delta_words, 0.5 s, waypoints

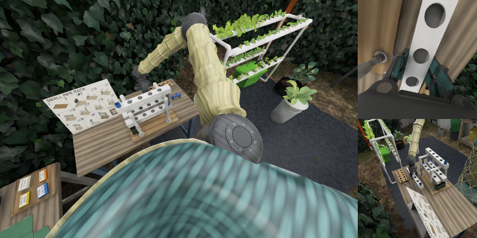R -285 753 763, 0 100 1, -55 -1 83, 46. Base. Camera 853, 0 83 56, 100 1 0

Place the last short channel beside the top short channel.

R right 9 up 199 near 31 cw 1 close 10 B500500500
